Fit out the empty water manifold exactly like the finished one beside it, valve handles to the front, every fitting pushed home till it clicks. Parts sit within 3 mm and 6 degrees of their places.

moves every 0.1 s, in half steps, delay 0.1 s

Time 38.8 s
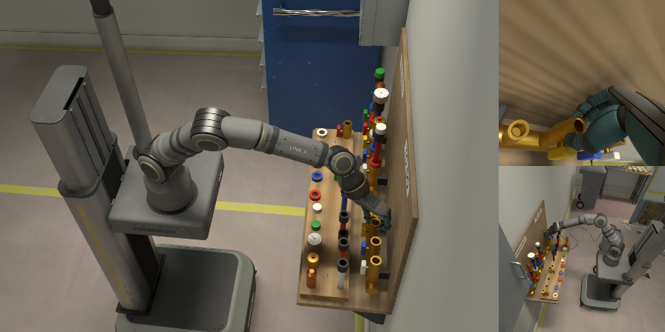C549 R558794454503600496579496439020t513521604i521555605m505553605e460724476

R500486500t500498500i500502500m500502500
R500476500500498498500t500498500i500502500m500502500
R494470503500496496500t500495500i500506500m500507500
R485470508499494496500t500492500i499510500m500511500
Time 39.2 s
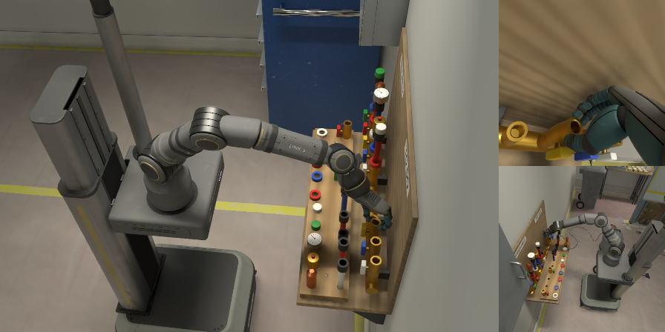C549 R558791454504600496580495440026t513518605i521558606m505556605e458723476

R476478517499494496500t500494500i499508500
R471490523t500497500
R475504519
R482514512e488492500
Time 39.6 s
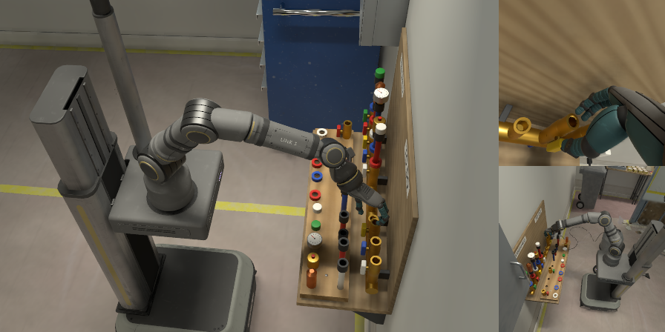C549 R553788457506600496581493442040t513513605i520566606m505566605e454718478

R491522505
R496526501
R498532500
R498540502
